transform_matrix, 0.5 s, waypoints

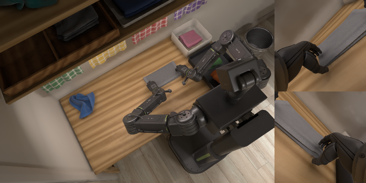R 455 -57 830, 17 1 -99, 98 5 17, 50, tips 13 8 105, 18 70 105, 3 70 106, -11 71 102, -23 73 92. L 462 162 833, 17 -2 -99, -98 9 -17, 50, tips 12 -8 105, 18 -70 105, 3 -70 105, -11 -70 103, -24 -73 92. Base. Camera -59 452 2288, 36 -11 -93, -52 -85 -10
right matrix: -0.047 0.984 0.171 0.455 0.999 0.047 0.007 -0.057 -0.001 0.171 -0.985 0.830; gripper: 0.050; thumb: 0.013 0.008 0.105; index: 0.018 0.070 0.105; middle: 0.003 0.070 0.106; ring: -0.011 0.071 0.102; little: -0.023 0.073 0.092
left matrix: -0.091 -0.981 0.169 0.462 -0.996 0.090 -0.016 0.162 0.000 -0.169 -0.986 0.833; gripper: 0.050; thumb: 0.012 -0.008 0.105; index: 0.018 -0.070 0.105; middle: 0.003 -0.070 0.105; ring: -0.011 -0.070 0.103; little: -0.024 -0.073 0.092
base: 0.000 0.000 0.000

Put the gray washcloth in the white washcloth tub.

right matrix: -0.064 0.983 0.170 0.447 0.998 0.063 0.010 -0.062 -0.001 0.170 -0.985 0.890; thumb: 0.013 0.006 0.105; index: 0.018 0.072 0.105; middle: 0.003 0.072 0.106; ring: -0.011 0.072 0.102; little: -0.023 0.074 0.092
left matrix: -0.091 -0.981 0.170 0.453 -0.996 0.090 -0.016 0.173 0.000 -0.170 -0.985 0.893; thumb: 0.013 -0.009 0.105; index: 0.018 -0.069 0.105; middle: 0.003 -0.069 0.105; ring: -0.011 -0.069 0.103; little: -0.024 -0.072 0.092
